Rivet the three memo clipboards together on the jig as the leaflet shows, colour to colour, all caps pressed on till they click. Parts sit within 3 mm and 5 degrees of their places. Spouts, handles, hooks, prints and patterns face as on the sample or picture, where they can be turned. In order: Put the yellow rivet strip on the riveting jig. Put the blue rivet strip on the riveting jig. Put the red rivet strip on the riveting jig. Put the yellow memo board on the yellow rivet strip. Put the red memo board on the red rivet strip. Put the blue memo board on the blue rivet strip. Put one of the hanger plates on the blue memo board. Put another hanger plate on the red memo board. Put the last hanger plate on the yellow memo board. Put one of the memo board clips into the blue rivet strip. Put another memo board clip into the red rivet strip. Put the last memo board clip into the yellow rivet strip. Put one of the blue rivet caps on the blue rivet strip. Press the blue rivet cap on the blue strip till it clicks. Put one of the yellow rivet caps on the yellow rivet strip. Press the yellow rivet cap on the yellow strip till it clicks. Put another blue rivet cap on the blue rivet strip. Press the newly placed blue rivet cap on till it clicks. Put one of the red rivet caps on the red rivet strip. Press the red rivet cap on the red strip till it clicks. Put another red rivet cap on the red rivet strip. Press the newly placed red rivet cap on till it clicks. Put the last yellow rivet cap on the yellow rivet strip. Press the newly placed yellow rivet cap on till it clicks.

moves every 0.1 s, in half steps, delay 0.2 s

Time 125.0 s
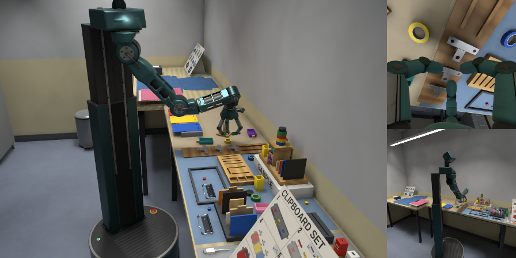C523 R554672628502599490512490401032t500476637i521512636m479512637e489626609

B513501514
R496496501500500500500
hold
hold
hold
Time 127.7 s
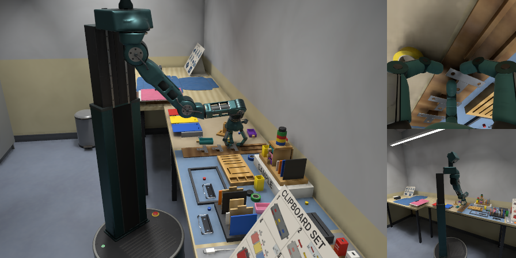C523 R557689630501599490515490402026t500479637i519511637m481511637e493627607

Rt500503498i496498497m504498497
hold
hold
hold
hold
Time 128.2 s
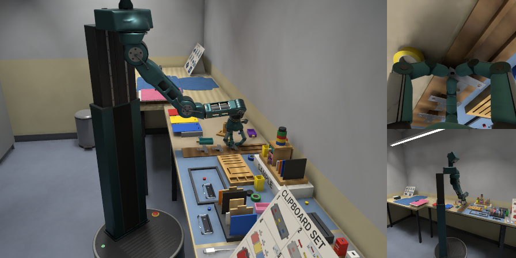C523 R557689630501599490515490402015t500486635i515508636m486508636e493627607

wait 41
R500498500
R500494500
R500486500
R500476500
R500476500
R500486500
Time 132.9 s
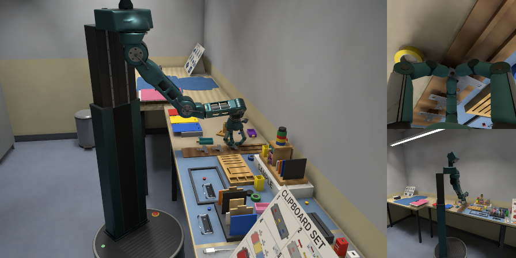C523 R557687630502599490515490402015t500486635i515508636m486508636e493627607

hold
hold
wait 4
R500496498498498500500
R501494494497494497500
R502490490493486494500
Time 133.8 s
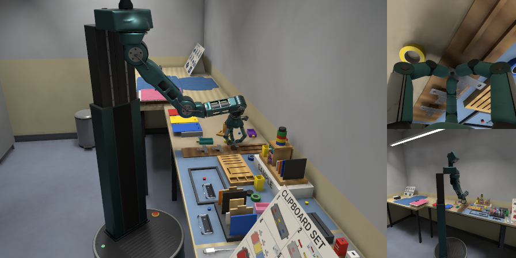C523 R557684630502599489515489402015t500486635i515508636m486508636e494627607

R504490482492478492500
R507490477490472490500
R510490474488468489500
R510490472486464489500
R513490470487464487500
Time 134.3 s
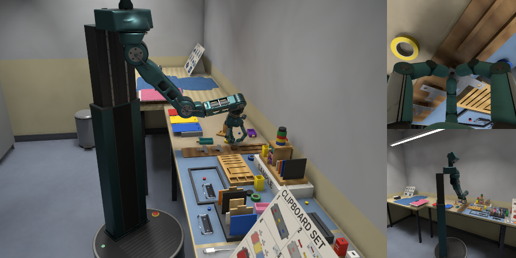C523 R558682625511598484531482407015t500486635i515508636m486508636e493627607

R513492470487464487500
R515492471487464487500
R515494469487464487500
R516494467487466487500
R518494465486466489500
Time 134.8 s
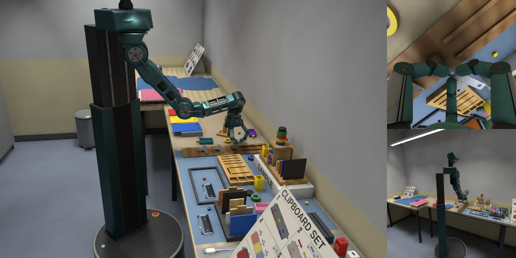C523 R563680617530593479558465427015t500486635i515508636m486508636e491629606

R520494466486464489500
R520496464486464489500
R519498463486464489500
R517496463488464491500
R515496460488464491500
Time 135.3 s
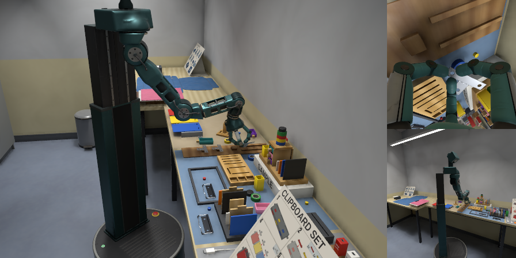C523 R568678609545587480572452450015t500486635i515508636m486508636e490630603

R515496460487462493500
R513498460487462495500
R509498461486462497500
R505500460488462499500
R503500460487462503500
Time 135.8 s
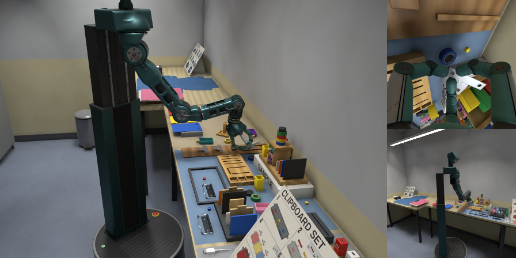C523 R572677597556582489581443486015t500486635i515508636m486508636e489631599

R499500459487464505500
R497502460488464506500
R492504461488464508500
R490504461487462511500
R488502462489464514500
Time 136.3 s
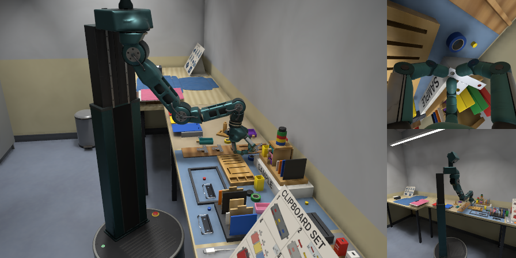C523 R572678588555583498582446516015t500486635i515508636m486508636e489630595

R486502462489464514500
R484504464488466516500
R483502465488466518500
R485498466490466518500
R485498468489466520500
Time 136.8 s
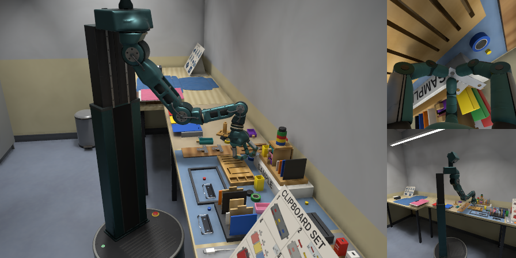C523 R568679579544590505578459547015t500486635i515508636m486508636e492628591

R485496468489468520500
R485494468487470522500
R484490470487470522500
R486486472488470524500
R486486470488470524500
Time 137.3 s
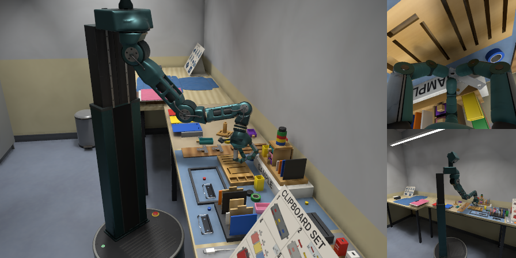C523 R563678570524597506566479572015t500486635i515508636m486508636e496624589

R488484473489472522500
R489484477491476521500
R491486484493484515500
R494492488496490509500
R497496495
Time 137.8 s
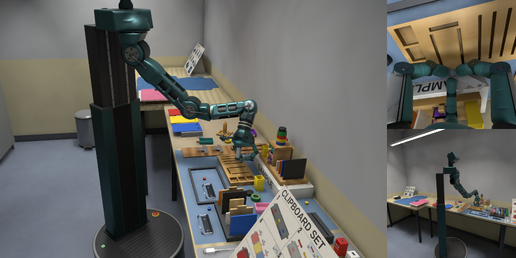C523 R559674563503600500548498588015t500486635i515508636m486508636e501620588

R498498498500498502500
hold
hold
hold
B496500507
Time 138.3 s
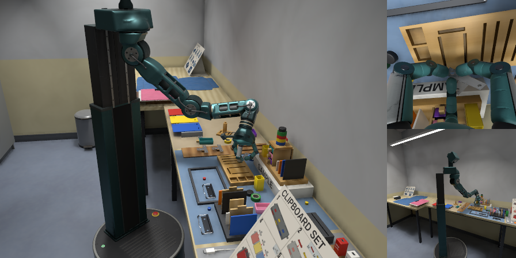C523 R559674562501600500546500589015t500486635i515508636m486508636e501619588

B488500518
R499498504 B479499533
R498496508 B472499546
B465498558
B459498566
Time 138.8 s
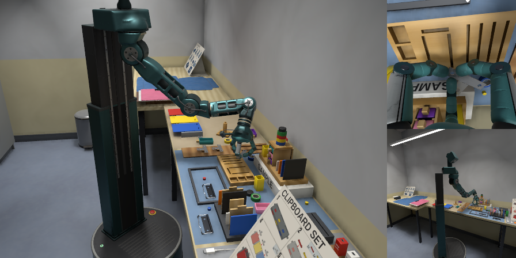C523 R556674582500600500537500593015t500486635i515508636m486508636e497619599

B454497573
R497498501 B452497576
B451496579
B451496578
B453497574
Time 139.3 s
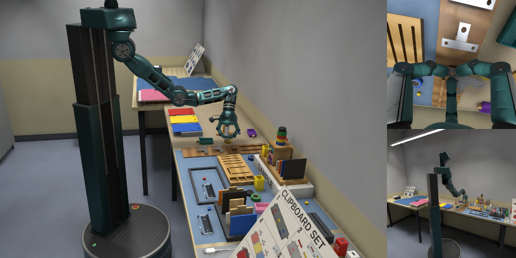C523 R542674628501600500513500599015t500486635i515508636m486508636e479619633

B457497566
B462497561
R503502497 B468498551
R503502497 B476499537
B484499524
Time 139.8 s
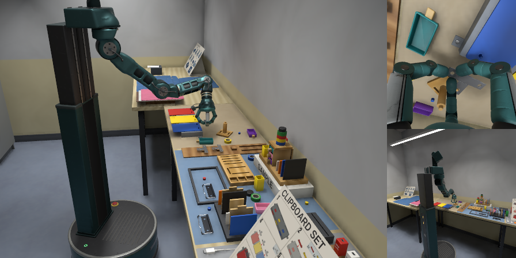C523 R517673668501600500489500599015t500486635i515508636m486508636e455619658

R504502496 B492499512
R504502496
hold
hold
hold
